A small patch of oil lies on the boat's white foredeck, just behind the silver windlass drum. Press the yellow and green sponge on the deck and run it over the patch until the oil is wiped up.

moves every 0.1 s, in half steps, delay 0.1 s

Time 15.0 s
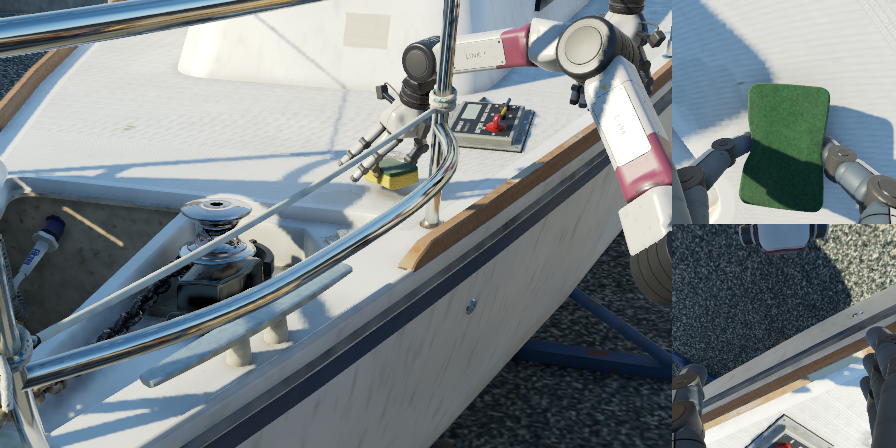C525 R621620657500600500412500453126t500425645i523574647m500574647r477574647e697571636 L526658667480595523589508545046t500534646i523400632m500470647r477400631e594587599

L562500522501554492500
L561500519504554495500
L564500518504554495500
L564500516506554496500e495484483
L562502516508554496500
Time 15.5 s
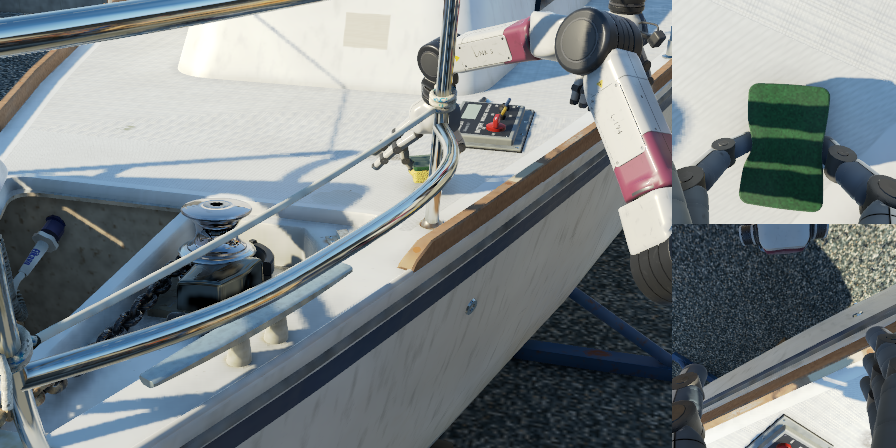C525 R621620657500600500412500453126t500425645i523574647m500574647r477574647e697571636 L543658672498595531600504495046t500534646i523400632m500470647r477400631e593582594

L563502514510552497500
L564502512511552498500
L562500511513550500500
L556502509513546500500
L543500509511536500500
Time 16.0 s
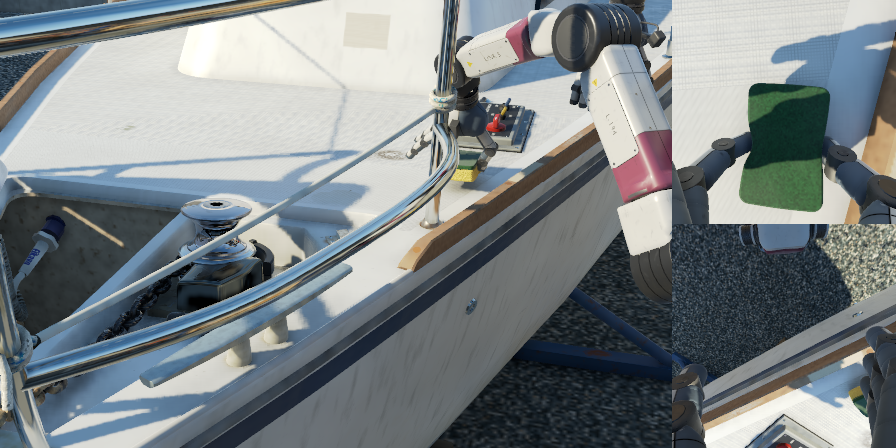C525 R621620657500600500412500453126t500425645i523574647m500574647r477574647e697571636 L560659676515591538587507451046t500534646i523400632m500470647r477400631e589579589

L528500506507524498500
L515502501503512499500
hold
hold
hold
